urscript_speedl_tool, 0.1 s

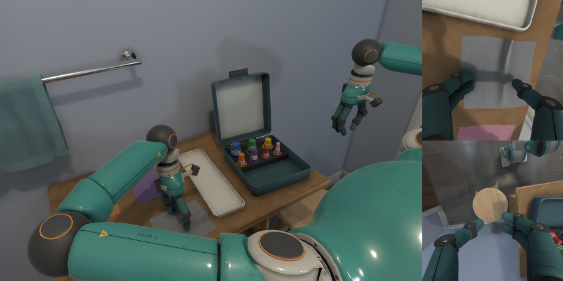R 409 452 751, 0 100 -1, -91 -1 -41, 31, tips 0 -24 146, 12 23 147, -12 23 146. L -116 571 519, 8 99 -11, 52 -14 -85, 66, tips 0 43 146, 12 -40 146, -12 -40 146. Camera 593, -3 54 84, 100 5 0

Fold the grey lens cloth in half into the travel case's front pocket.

speedl(in_tool([0.000, 0.000, 0.000, 0.00, 0.00, 0.00]), a=5) # right
rq_move(192) # right
set_thumb([0.000, 0.000, 0.000]) # right
set_index([0.000, 0.000, 0.000]) # right
set_middle([0.000, 0.000, 0.000]) # right
speedl(in_tool([0.000, -0.024, -0.003, 0.00, 0.00, 0.00]), a=5) # left
rq_move(111) # left
set_thumb([0.000, 0.000, 0.000]) # left
set_index([0.000, -0.011, 0.008]) # left
set_middle([0.000, -0.011, 0.000]) # left
